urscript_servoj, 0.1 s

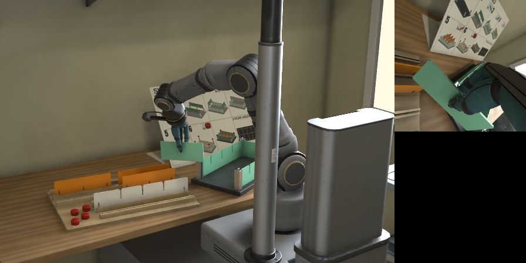R joints -82 18 -63 109 -25 57 84, 454 78 1000, -5 -5 -100, 63 -78 1, 0, tips 13 32 105, 17 42 105, 4 43 106. Torso joints 530. Base. Camera -1020 942 1597, 81 -50 -30, -53 -85 0
servoj([-1.4246, 0.3117, -1.0934, 1.8962, -0.4380, 0.9980, 1.4625])
rq_move(255)
set_thumb([0.013, 0.032, 0.105])
set_index([0.017, 0.042, 0.105])
set_middle([0.004, 0.043, 0.106])
set_torso([0.530])
set_base([0.000, 0.000, 0.0000])

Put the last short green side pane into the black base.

servoj([-1.4030, 0.2568, -1.1962, 1.9727, -0.4996, 1.0464, 1.5263])
set_thumb([0.014, 0.043, 0.101])
set_index([0.017, 0.035, 0.103])
set_middle([0.004, 0.039, 0.104])
set_base([0.000, 0.000, 0.0002])
